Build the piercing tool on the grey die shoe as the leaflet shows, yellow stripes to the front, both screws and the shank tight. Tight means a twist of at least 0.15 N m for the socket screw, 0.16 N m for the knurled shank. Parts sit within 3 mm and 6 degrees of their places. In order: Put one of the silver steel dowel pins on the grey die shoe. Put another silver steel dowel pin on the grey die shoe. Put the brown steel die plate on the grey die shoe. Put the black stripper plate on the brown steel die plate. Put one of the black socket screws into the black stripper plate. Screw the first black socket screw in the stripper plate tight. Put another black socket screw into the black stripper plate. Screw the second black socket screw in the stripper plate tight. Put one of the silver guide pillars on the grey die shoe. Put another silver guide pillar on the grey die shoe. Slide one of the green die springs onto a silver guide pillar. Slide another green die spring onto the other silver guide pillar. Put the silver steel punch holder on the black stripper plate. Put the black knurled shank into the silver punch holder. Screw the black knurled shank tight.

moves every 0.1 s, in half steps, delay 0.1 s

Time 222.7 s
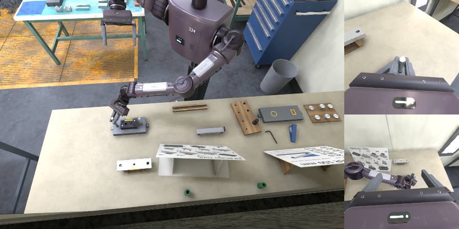C561 R447629405501565424400494493110e422617518 L413741367452563439422500562015e520671384

L504506502
L504506502
L504506502
L503510500
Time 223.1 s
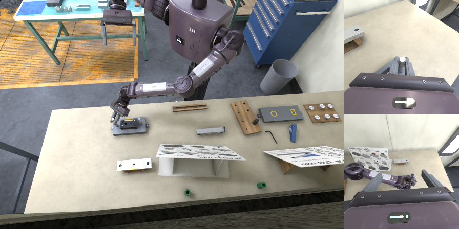C561 R447629405501565424400494493110e422617518 L413743367452563439422500562015e520672385

L503508500
L503506500
L503506500
L503506500
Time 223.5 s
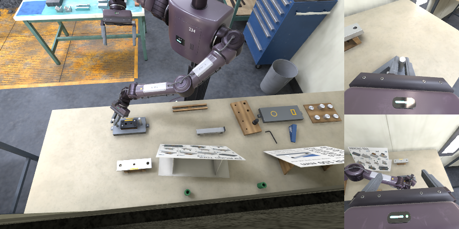C561 R447629405501565424400494493110e422617518 L413746367452563439422500562015e520673387

L503506500
L503508500
L504506502
hold
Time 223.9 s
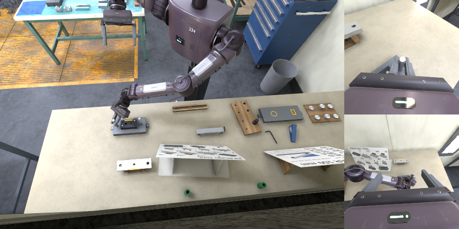C561 R447629405501565424400494493110e422617518 L413748367452563439422500562015e519673388

hold
L503500500500500500515
L503498500
hold
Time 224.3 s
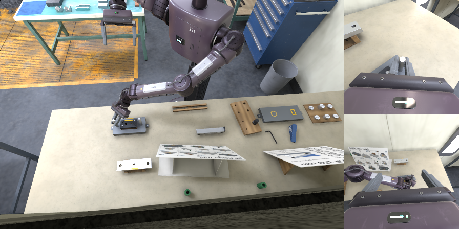C561 R447629405501565424400494493110e422617518 L413748367452563439422500562026e519673388

hold
hold
hold
hold
hold
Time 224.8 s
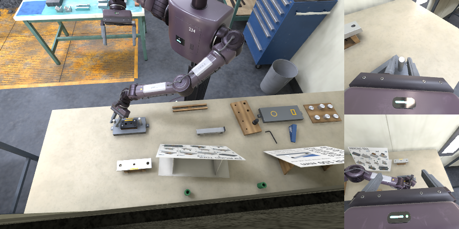C561 R447629405501565424400494493110e422617518 L413748367452563439422500562030e519673388

hold
L513486510
L522474523
L530466530
